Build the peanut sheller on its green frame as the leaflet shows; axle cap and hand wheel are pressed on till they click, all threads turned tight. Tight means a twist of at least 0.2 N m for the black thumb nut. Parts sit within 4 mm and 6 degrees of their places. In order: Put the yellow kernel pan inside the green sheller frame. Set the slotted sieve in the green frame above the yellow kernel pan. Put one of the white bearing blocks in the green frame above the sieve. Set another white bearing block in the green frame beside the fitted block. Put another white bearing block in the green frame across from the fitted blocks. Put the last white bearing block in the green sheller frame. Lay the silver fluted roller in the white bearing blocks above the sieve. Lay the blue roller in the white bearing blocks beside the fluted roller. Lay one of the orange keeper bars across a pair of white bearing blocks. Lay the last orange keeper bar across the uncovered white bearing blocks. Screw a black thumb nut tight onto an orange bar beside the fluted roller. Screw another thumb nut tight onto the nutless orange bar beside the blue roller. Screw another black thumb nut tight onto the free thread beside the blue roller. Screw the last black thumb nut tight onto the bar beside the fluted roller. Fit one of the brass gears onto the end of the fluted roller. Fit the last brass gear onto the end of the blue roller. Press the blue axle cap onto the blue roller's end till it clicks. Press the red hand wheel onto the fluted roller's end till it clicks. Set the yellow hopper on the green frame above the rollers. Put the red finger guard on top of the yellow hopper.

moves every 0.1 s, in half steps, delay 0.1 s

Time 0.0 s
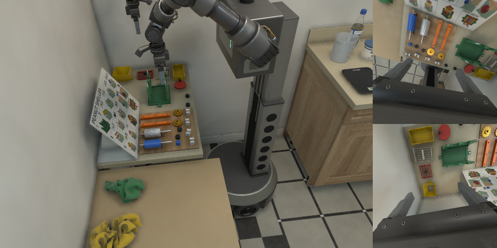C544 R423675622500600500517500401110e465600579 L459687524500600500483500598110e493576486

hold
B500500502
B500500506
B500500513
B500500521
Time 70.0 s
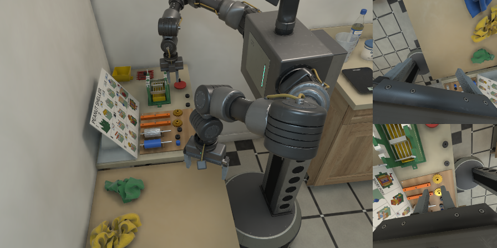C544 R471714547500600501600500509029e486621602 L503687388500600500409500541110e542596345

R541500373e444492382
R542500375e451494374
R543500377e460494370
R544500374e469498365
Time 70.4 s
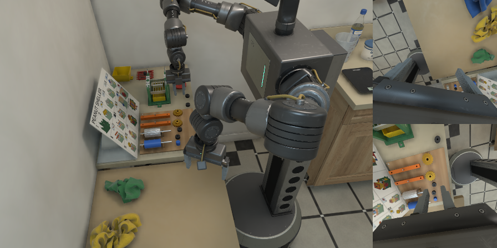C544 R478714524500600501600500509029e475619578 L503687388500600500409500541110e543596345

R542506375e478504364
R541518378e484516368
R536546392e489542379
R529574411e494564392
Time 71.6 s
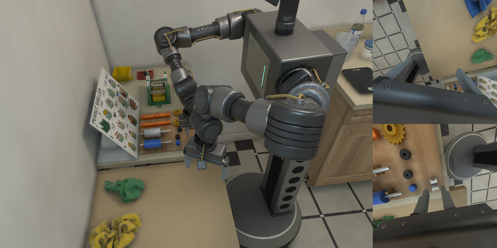C544 R491750486500600500600500509029e469649534 L503687388500600500409500541110e543596345

hold
hold
R500500500
R500502500
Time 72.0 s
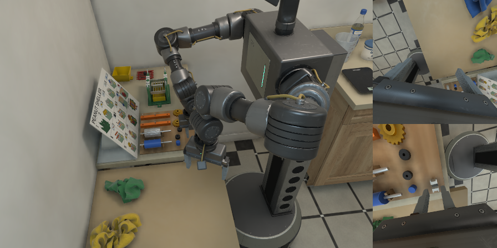C544 R491750487500600500600500509029e469650534 L503687388500600500409500541110e543596345

R500514500500502500500
R500528500
R501538502
R498540501
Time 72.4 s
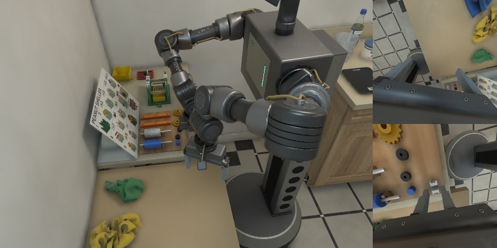C544 R491754486500600500600500508029e469653534 L503687388500600500409500541110e543596345

R498536501
R500528500
R500514500
hold
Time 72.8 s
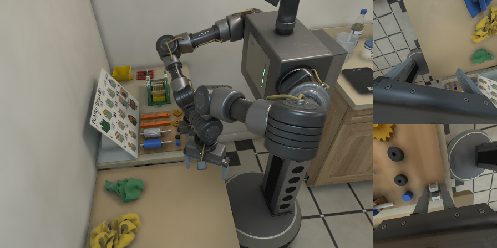C544 R491760487500600500600500508029e470658534 L503687388500600500409500541110e543596345

hold
R501500502500500500471
hold
hold
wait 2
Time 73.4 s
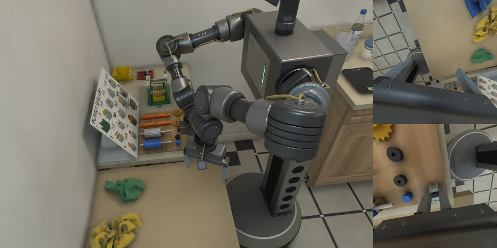C544 R491761487500600500600500508018e470659534 L503687388500600500409500541110e543596345

hold
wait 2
R502474499
R502442499e491450501
R499406498e489422502
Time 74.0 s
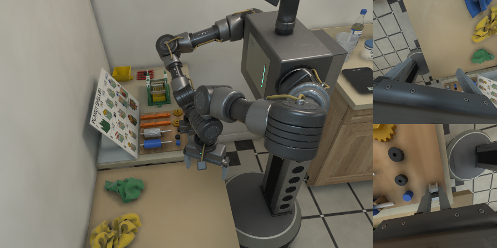C544 R491758487500600500600500509018e470658534 L503687388500600500409500541110e543596345

R499386503e491408508
R495374512e493396520 Le501498502
R491376528e498396536
R478396562499500503500e501408572
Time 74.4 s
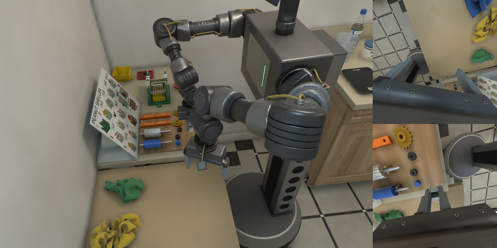C544 R490735488499600500600501509018e468640536 L503687387500600500409500541110e542596345

R466422592500500507500
R458450618500500507500
R456468626500500507500
R455484629500500507500
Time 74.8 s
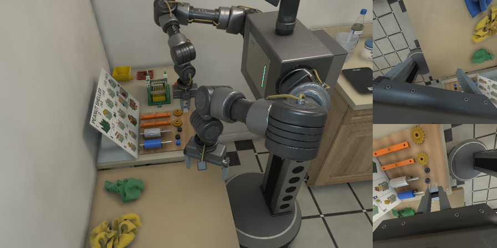C544 R484720507495600499600505509018e469625555 L503687388500600500409500541110e543596345

R454492627500500507500e538494638
R454498627500500507500e549502641
R454498630501500509500e559506639
R457500630501500509500e569512631
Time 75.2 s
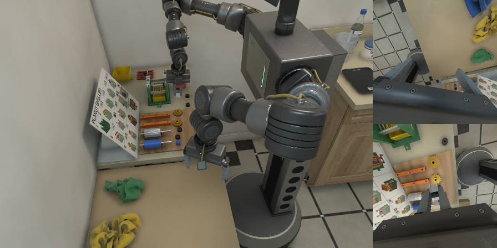C544 R474719532490600498599510509018e476624585 L503687388500600500409500541110e543596345

R455500632501500509500e578514624
R455500629501502509500e584516613
R454500627501500509500e585520601
R455506624500500507500e584522587
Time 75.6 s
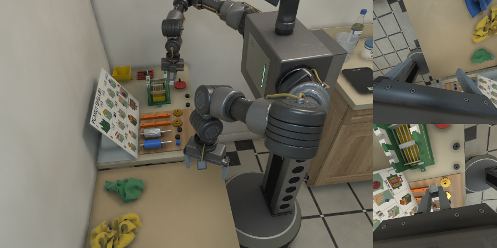C544 R465719559484599498598516508018e491627610 L503687388500600500409500541110e543596345

R459514615500500507500
R469536588501500506500
R480552556501500506500
R490556522
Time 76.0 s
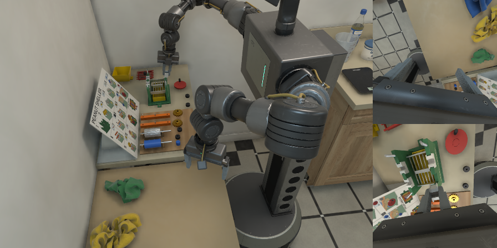C544 R458723580480598498598520509018e506632625 L503687388500600500409500541110e543596345

R496546505
R499526498
R501510497
hold
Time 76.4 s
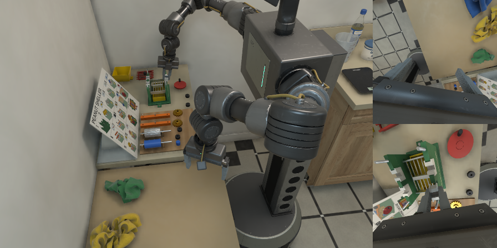C544 R457732581479598498597521508018e506637625 L503687388500600500409500541110e543596346

R502500499
hold
R500504500
R499508498
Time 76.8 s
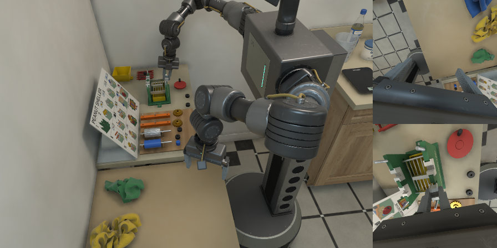C544 R458732581479598498597521508018e506637625 L503687388500600500409500541110e543596346

R497512499
R493508500
R491506501500500496500
R495508499502500487500
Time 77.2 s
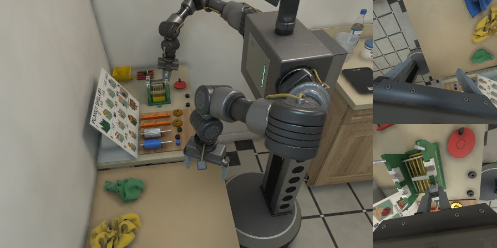C544 R457734581479598498597521509018e506638625 L503687388500600500409500541110e543596346

R496514498502500480500
R497520499502500476500e456492461
R499522498501500478500e464498468
R500520500502500485500
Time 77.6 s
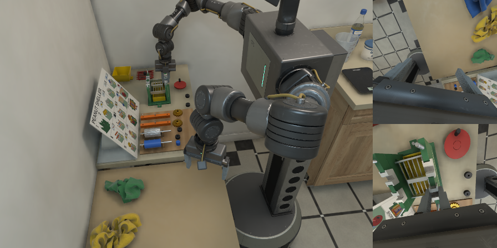C544 R456737581494600499599506509018e499637619 L503687388500600500409500541110e543596346

R500516500502500492500
hold
R502504499
hold
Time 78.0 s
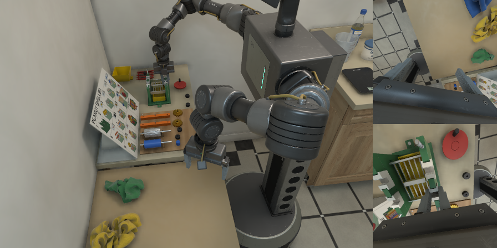C544 R456739581500600500600500509018e495638615 L503687388499600500409499541110e543597346

hold
R500502500500500500511
hold
hold
hold
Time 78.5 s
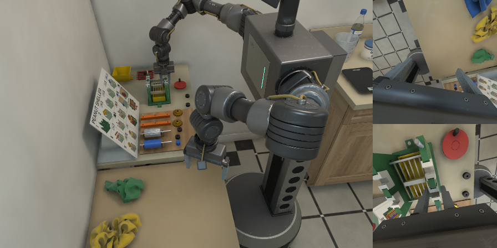C544 R456739581499600500600501509029e495638616 L503687388500600500409500541110e543597346

hold
hold
R503476501500500500540
R502448499500500500540
R499416498500500500540
